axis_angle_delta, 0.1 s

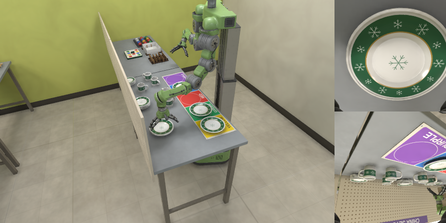R 264 -536 973, 41 52 -75, -79 62 0, 126, tips 18 -101 127, 18 102 128, -18 102 128, -18 -102 129. L 439 483 873, -1 0 -100, 94 34 -1, 126, tips 18 101 127, 18 -101 129, -18 -102 129, -18 102 129. Base. Camera 368 1675 1919, 3 -79 -61, -100 2 -7

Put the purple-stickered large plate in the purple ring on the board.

right position: -0.2 0.0 0.0; rotation: 0.08 -0.99 0.09 0.2; thumb: 0.0 0.0 0.0; index: 0.0 0.0 0.0; middle: 0.0 0.0 0.0; ring: 0.0 0.0 0.0
left position: -0.2 0.0 0.1; rotation: -0.13 -0.97 0.21 0.2; thumb: 0.0 0.0 0.0; index: 0.0 -0.1 -0.1; middle: 0.0 0.0 0.0; ring: 0.0 0.1 -0.1
base: 1.0 0.1 -2.1
